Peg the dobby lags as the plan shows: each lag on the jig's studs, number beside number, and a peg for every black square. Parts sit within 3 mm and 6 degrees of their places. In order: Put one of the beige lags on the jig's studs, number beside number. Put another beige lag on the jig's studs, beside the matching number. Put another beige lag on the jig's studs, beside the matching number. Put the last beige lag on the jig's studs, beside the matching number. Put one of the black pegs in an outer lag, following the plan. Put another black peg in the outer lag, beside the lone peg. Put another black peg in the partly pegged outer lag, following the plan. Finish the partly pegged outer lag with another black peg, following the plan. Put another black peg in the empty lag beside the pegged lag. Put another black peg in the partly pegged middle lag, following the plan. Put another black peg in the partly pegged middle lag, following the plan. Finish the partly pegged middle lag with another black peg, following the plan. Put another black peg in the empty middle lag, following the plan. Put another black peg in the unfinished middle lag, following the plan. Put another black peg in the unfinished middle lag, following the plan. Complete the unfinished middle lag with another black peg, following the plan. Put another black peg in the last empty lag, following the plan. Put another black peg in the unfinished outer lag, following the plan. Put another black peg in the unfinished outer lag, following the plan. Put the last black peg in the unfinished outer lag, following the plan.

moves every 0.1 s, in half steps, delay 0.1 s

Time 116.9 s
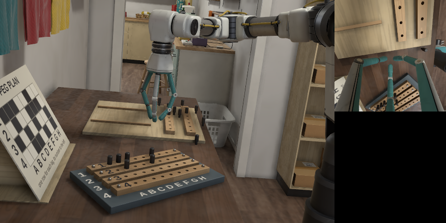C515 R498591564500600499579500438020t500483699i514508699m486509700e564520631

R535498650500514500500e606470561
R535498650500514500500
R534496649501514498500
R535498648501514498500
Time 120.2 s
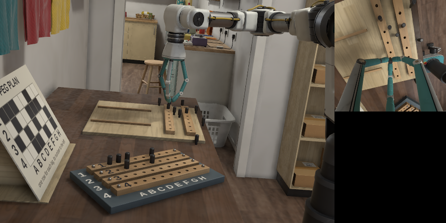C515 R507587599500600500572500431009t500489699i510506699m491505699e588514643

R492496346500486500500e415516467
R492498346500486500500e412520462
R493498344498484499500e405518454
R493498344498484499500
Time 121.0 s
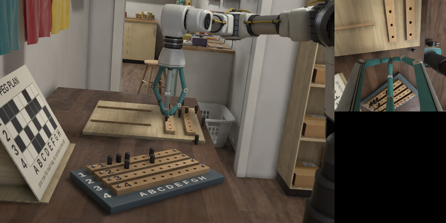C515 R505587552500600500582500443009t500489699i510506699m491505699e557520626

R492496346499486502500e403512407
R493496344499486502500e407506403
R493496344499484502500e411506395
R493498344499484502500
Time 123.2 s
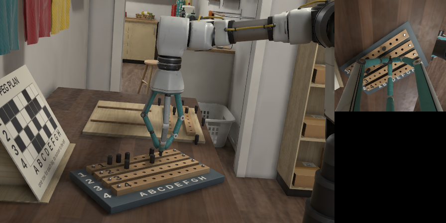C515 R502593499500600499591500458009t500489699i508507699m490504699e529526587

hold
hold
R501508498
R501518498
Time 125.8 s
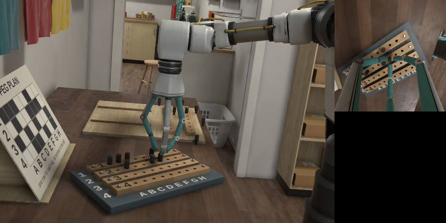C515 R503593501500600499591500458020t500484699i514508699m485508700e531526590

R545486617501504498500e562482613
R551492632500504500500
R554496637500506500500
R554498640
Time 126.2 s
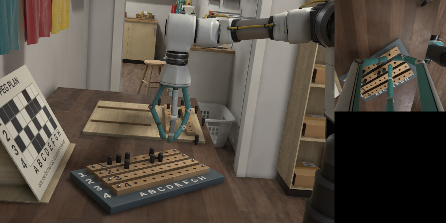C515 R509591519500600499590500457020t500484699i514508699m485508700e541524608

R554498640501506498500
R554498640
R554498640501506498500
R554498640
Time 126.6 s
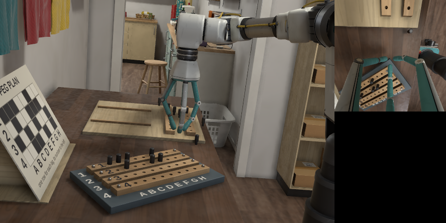C515 R517591541500600499589500454020t500484699i514508699m485508700e559522627

R556498642503506500500
R556498642
R554498640501506498500
R554496640
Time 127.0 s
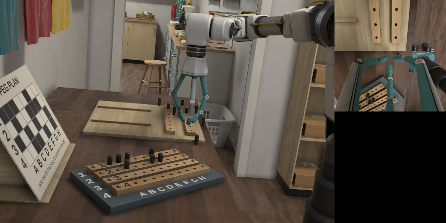C515 R525591564500600500588500452020t500484699i514508699m485508700e581518640

R554496640500506500500
R554496640
R554498640502504501500
R554500640503504500500
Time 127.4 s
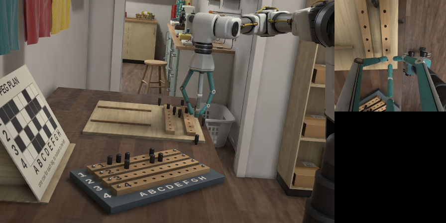C515 R532591586500600499586500449020t500484699i514508699m485508700e604511647

R550510629503504500500
R543524613501504498500
R534546581500504500500
R520562551
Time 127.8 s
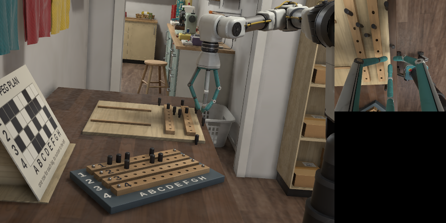C515 R539594606500600500585500448020t500484699i514508699m485508700e621505648

R511564525
R505552510
R503534503
hold
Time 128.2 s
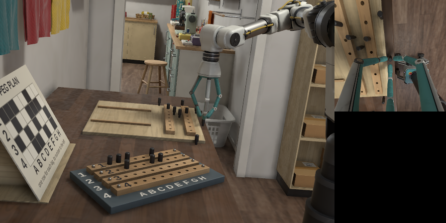C515 R541603611500600499585500447020t500484699i514508699m485508700e622505648

hold
hold
hold
hold
hold
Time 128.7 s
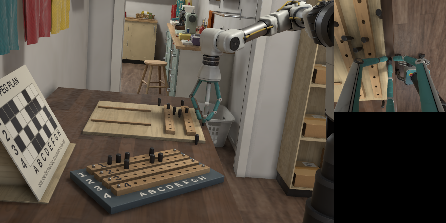C515 R541605611500600500585500447020t500484699i514508699m485508700e621505648

Rt500504501i497498501m505498500
R501496498
Rt500504500i496498500
Rt500506500i495497500m504497500
Rt500506500i495497500m504497500
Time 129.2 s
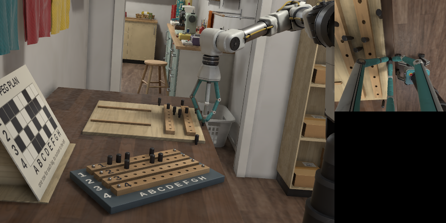C515 R541605611500600500585500447011t500488700i511506700m490506700e621505648

Rt500501499i498499499m502499499
Rt500504497i493495496m507496496
Rt500507496i490494495m510494495
R503488497i491495496m509495496
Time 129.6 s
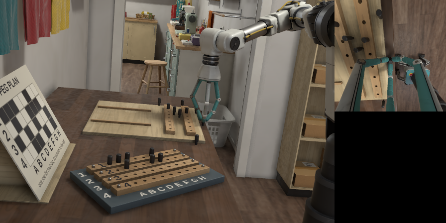C515 R541604611500600500585500447009t500489699i510505699m491505699e621505648

R503474497m508495497
R500450494t500506498e510500501
R496424492
R488412477
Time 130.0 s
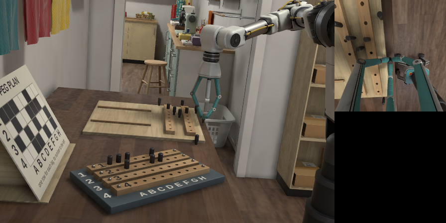C515 R541599611500600500585500447008t500490699i510506699m491505699e623505648

R474414457
R457434430501500498500
R441458403
R432478385
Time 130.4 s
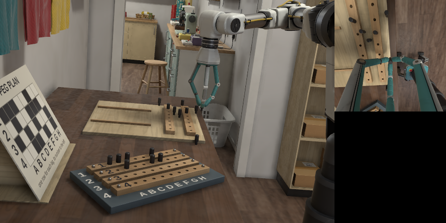C515 R535588603500600500585500447008t500490699i510506699m491505699e615507648

R431490371
R434494365
R440496360e358532466
R446496357
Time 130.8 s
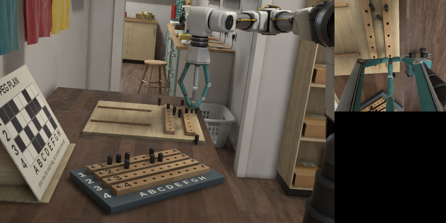C515 R525587582500600500585500447008t500490699i510506699m491505699e592514644

R453496355
R457496353
R461498351499500502500
R465498352e377520425
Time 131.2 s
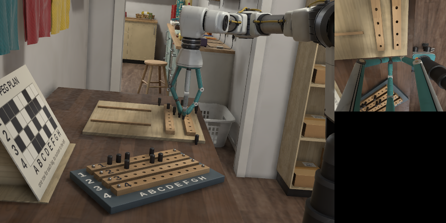C515 R518587560500600500585500447008t500490699i510506699m491505699e569518634

R469498351
R472498350
R473496349
R475496347
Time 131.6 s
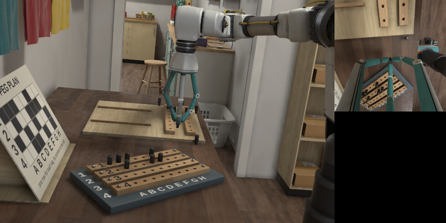C515 R513587537500600500584500447008t500490699i510506699m491505699e550521620

R476498349
R478500353
R480504360i491495497m509496497
R483510381
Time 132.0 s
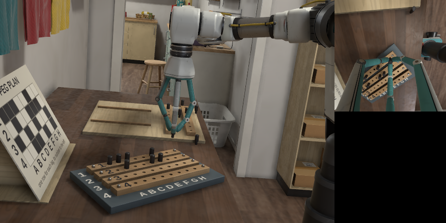C515 R509587514500600500584500447008t500490699i510506699m491505699e536523601

R488522412
R493526447
R498526475
R501520490
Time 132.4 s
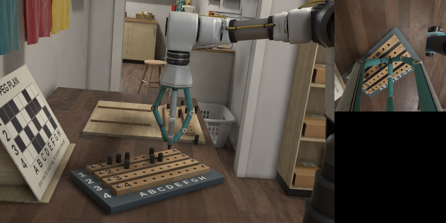C515 R507591503500600500585500447009t500490699i510506699m491506699e531526591

R501514496
hold
hold
hold
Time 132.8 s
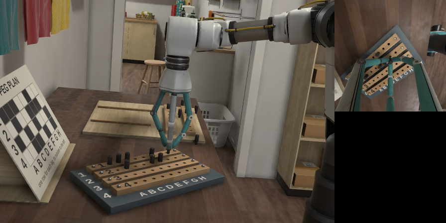C515 R507593503500600500585500447009t500490699i510506699m491506699e531527591

hold
R503504497
R503510497
R503514497t500505499i490496496
R503516497
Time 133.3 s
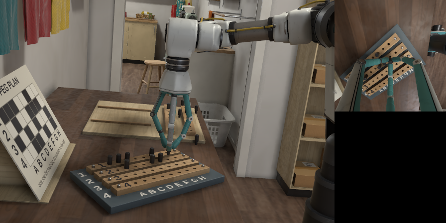C515 R507594503500600500585500447009t500490699i510506699m491506699e532528591

R503518497
R503520497e503504503
R504522498
R503522500t500504499i493496498m507496498
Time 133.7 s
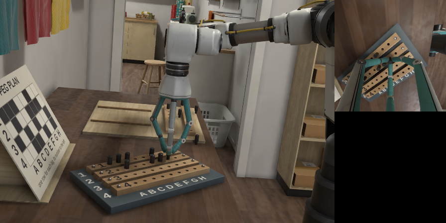C515 R508597503500600500585500447009t500489699i509506699m491506699e532529591

R501516498t500501499i498499499m502499499
Rt500499500i501500500m500501500
Rt500499500i501501500m499501500
R503500497t500498500i501501500m498501500
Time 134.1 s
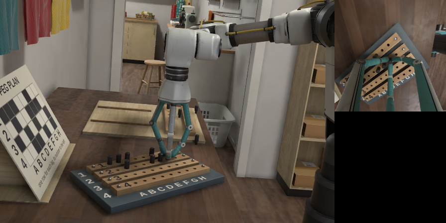C515 R507599503500600500585500447011t500488699i511506699m490506699e532530591

Rt500498500i502502500m498501500
Rt500496500i503502500m497502500
hold
Rm498501500
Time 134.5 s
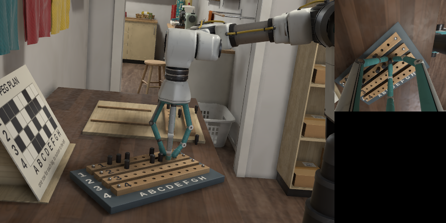C515 R508600503500600500585500447019t500484699i514509700m487508699e532530591

Ri501500500
Rm499500500
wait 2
R501482498
R502466501
R504454511
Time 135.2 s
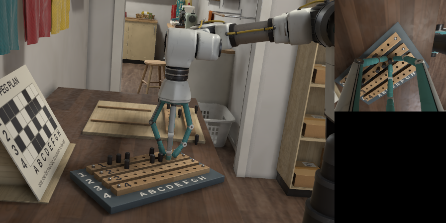C515 R508598503500600500585500447020t500484699i514508700m486508700e532529591

R505452528500502500500
R509462560500510500500
R512474594501518498500
R517486622501526498500
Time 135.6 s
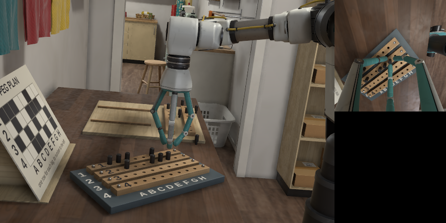C515 R508592510500600500582500443020t500484699i514508700m486508700e535526598

R517492638501532498500
R519496645500534500500
R519498647500534500500
R519498647500534500500
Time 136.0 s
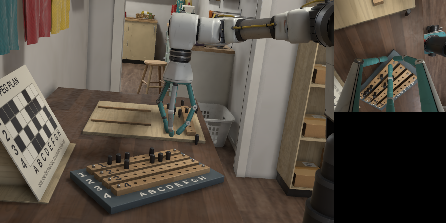C515 R510591532500600499571500430020t500484699i514508700m486508700e548524616

R519498647501534498500
R519498647501534498500e614472591
R519498647503534500500
R519496647503534500500
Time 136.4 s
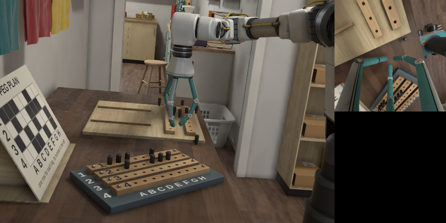C515 R513591556500600499558499418020t500484699i514508700m486508700e565521631

R519496647502534501500
R519496647500534500500
R518498649500534500500
R518498649501534498500
